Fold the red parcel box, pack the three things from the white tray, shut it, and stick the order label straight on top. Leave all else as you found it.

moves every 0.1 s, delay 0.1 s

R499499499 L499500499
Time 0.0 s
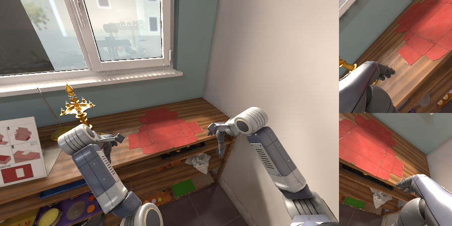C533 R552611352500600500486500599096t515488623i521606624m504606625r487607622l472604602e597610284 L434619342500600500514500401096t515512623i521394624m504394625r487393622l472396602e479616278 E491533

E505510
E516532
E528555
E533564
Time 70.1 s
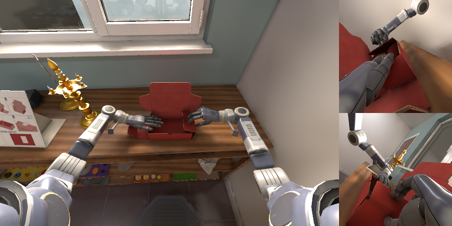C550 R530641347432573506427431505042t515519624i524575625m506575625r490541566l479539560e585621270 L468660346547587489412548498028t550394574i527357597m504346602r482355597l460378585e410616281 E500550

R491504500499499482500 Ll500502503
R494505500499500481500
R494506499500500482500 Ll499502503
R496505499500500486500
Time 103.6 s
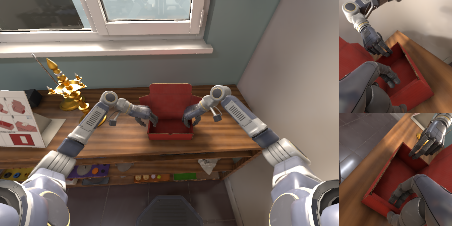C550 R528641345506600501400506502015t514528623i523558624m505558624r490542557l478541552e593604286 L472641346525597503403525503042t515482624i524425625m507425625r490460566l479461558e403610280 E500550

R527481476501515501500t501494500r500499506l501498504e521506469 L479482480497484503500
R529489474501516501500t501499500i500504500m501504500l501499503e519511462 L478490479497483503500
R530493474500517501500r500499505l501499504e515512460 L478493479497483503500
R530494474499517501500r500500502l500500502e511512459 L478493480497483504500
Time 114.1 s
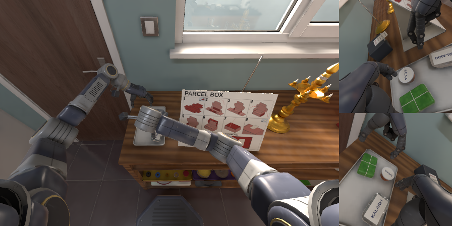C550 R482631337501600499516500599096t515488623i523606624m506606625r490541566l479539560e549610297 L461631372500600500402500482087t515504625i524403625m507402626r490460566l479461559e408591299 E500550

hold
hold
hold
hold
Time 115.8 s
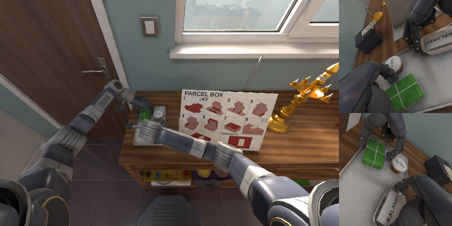C550 R482654339501600499518500598096t515490624i523602626m506603625r490541566l479539560e551618290 L461653372500600499402500482063t515491625i524413626m507414625r490460566l478461559e412600297 E500550

R501500499 Lt500506500i500496500m500496501
Lt500508499m500495500r500500502
Lt500507499m500498500
Rt501500500
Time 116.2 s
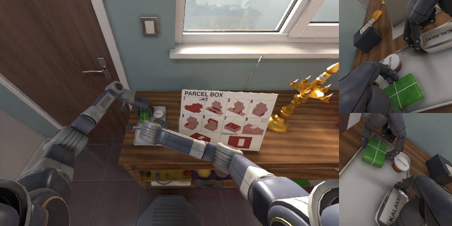C550 R482655339500600499518500598096t515490624i523602626m506603625r490541566l479539560e552618290 L461654372500600500402500482063t515491625i523414626m506413626r490460566l478461560e412600297 E500550

Rt500506501i500498500m500495500 L500499498t500494500i500504500m500505500
hold
Rt500501500i500502499m500495500 Li500504500m500505500
Ri501504499m500495500 Lt500495500i500504500m500505500
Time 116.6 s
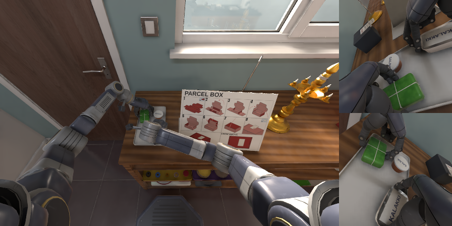C550 R482654339500600499518500598094t515491623i523600626m506599625r490541566l479539560e552618290 L461654372500600500402500482060t515491624i523416626m506416625r490460566l478461560e412600297 E500550

Rm500495500 Lt500495500i500504500m499500500
Rm500495500 Lt500500501i500504500m500499500
Rm500495500 Lt501496500i500501499m500503499r500500499l501500499
Rm500495500 Lt501490499i500504499m500506499r500500497l501500498
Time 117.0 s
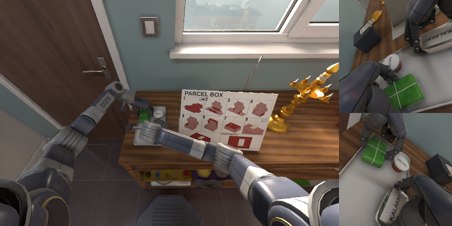C550 R482655339500600500518500598091t515492624i524604625m506593625r490541566l479539560e552618290 L461654372500600500402500482056t515489625i524419626m506417626r490460566l478461560e412600297 E500550

Rm500500499 Lt501484498i500506499m500508498l501500497
Rt500506502i499497501m500499500l500500499 Lm500507499r500500497
Rt500512503i499495502m500496500r500500497l500500498 Lt501484498i499507500m500508499r500500497l501500497
Rt501518503i499492502m500492500l500500497 Lr500500497
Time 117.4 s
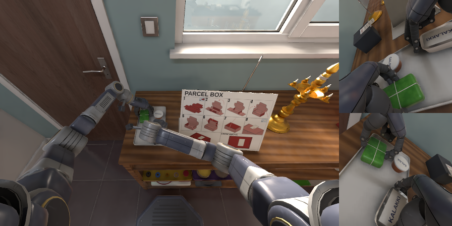C550 R482654339500600499518501598090t515492624i524603625m506591625r490541566l479539559e552618290 L461654372500600500402500482054t515488624i524420625m507418625r490460563l479461557e412600297 E500550

Rt501516502m500491499r500500497 L501500499r500500497l500500498
Ri500496501r500500497l501500497 L501502500r500500497l500500498
Rm500491499 L501503500
Rt499510501r499500497l500500498 Lr500499498l500499498
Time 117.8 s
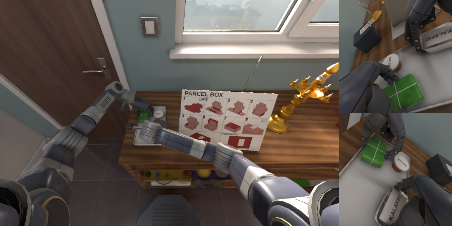C550 R482654339500600499518501598081t516498625i523597627m506591625r491540561l479539555e552618290 L461654372500600500402500482054t514488624i524420625m507419625r490460559l479461554e413600297 E500550

Rr499500497l500500498
Rl500500498
Lt502484499r499499499l500499499
Rr500501498l500501499 L501502499
hold
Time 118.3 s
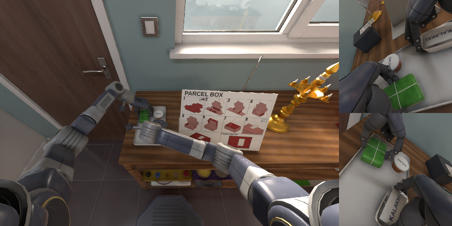C550 R482654339501600500518500598081t515498625i523597627m506590625r490541557l478540552e552618290 L461654372500600500402500482054t515488624i524420625m507419625r490458557l478459552e413600298 E500550

Lr500499499l500499499
Rr500502499l500501499
R501488500e501495506 L501490499
R501467500e499488513 L501467499e491488502
R502452497500498501500e498485515 L499449495501498499500e484483500
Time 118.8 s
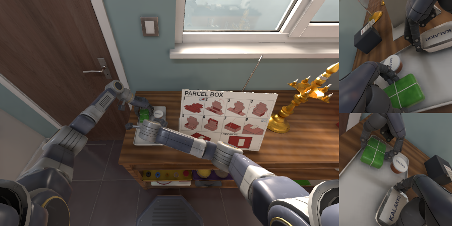C550 R483648339500600500519500598081t515498625i523597627m506590625r490543556l478541551e551616292 L461648372500600500402500482053t515488625i524420626m507419625r490458556l478458551e411598297 E500550

R503450490500493500500e501486513 L494446487500497500500
R506458485500489500500e507490509 L489456475500495500500
R508472481500485500500 L483472463500493500500
R509483479500483500500 L479485455500491500500
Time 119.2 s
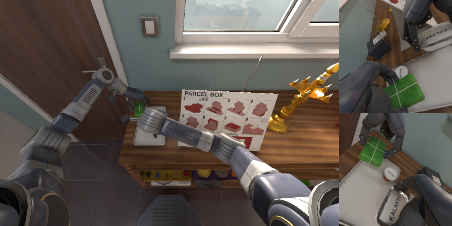C550 R484630333500600500502500600081t515498625i523597627m506590625r490543556l478541551e554612296 L456629362500600501403500474053t515488625i523420626m507419625r490458556l478458551e399596290 E500550

R509489478500482500500 L478492451499490500500
R510492478500482500500 L477494450499490500500e479517452
R510495478500482500500 L477494450499490500500e483515451
R509495479500482500500 L477495450499490500500e489515450
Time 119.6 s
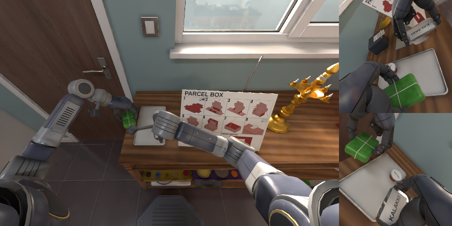C550 R488627325500600500478500598081t515498625i523597627m506590625r490543556l478541551e561614293 L446626343500600501408500461053t516488625i523420626m507419625r490458556l478458551e391602274 E500550

R509495479500482500500 L477495451499490500500e494515449
R510495479500483500500 L477494451499490500500e499514448
R510495478499483500500 L477495450499490500500e505514447
R510495478499482500500 L477495450499490500500e510513447
